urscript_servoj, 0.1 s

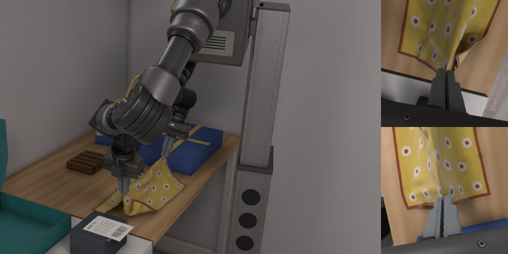R joints 25 18 -95 113 -36 -74 56, 199 9 868, 19 30 -93, 97 -20 13, 2. L joints 14 56 -60 117 -56 -39 19, 260 298 867, 2 -20 -98, -98 20 -6, 2. Torso joints 945. Base. Camera -98 1488 1560, 13 -92 -36, -98 -17 7
servoj([0.4319, 0.3102, -1.6573, 1.9776, -0.6335, -1.2834, 0.9689]) # right
rq_move(251) # right
servoj([0.2507, 0.9858, -1.0476, 2.0364, -0.9729, -0.6786, 0.3383]) # left
rq_move(251) # left
set_torso([0.945])
set_base([0.000, 0.000, 0.0000])

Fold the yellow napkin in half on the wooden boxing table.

servoj([0.2046, 0.2904, -1.3196, 2.0635, -0.8994, -1.4202, 0.8923]) # right
rq_move(255) # right
servoj([0.2766, 1.0342, -1.0311, 2.1392, -1.0257, -0.6640, 0.4254]) # left
rq_move(255) # left
